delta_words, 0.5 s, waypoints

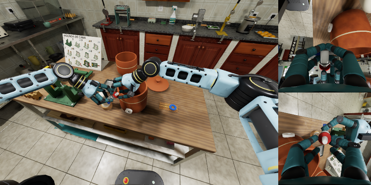R -108 371 337, -72 69 4, -69 -72 3, 31, tips 19 -23 131, 19 24 131, -19 22 131, -19 -21 130. L -153 408 322, 68 73 -3, 4 0 100, 0, tips 19 8 127, 19 -4 126, -19 -16 130, -19 16 131. Base. Camera 612, 0 74 67, 100 0 0

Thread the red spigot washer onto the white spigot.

R left 1 down 1 tipaway 0 open 1t500499500i500501500m500501500r500499500 L right 0t500495498i500509495m500521490r500478490 B500500500
